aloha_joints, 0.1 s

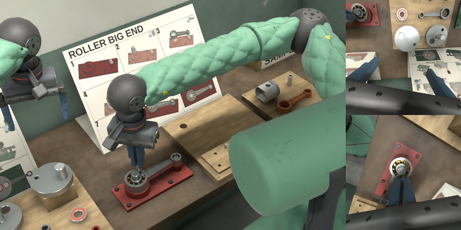R joints 102 11 -84 115 -79 90 -41, 555 233 940, 0 0 -100, 56 83 0, 6. L joints 145 66 -119 120 113 -101 51, 629 432 1083, 2 5 -100, -2 100 5, 110. Torso joints 479. Camera -211 351 1743, 73 -21 -65, -31 -95 -5
[2.533, 1.149, -2.075, 2.088, 1.968, -1.761, 0.883, 1.00, 1.778, 0.191, -1.471, 2.009, -1.384, 1.579, -0.712, 0.06, 0.479]

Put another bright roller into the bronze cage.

[2.534, 1.151, -2.075, 2.089, 1.969, -1.765, 0.882, 1.00, 1.771, 0.190, -1.479, 2.013, -1.394, 1.573, -0.709, 0.00, 0.479]
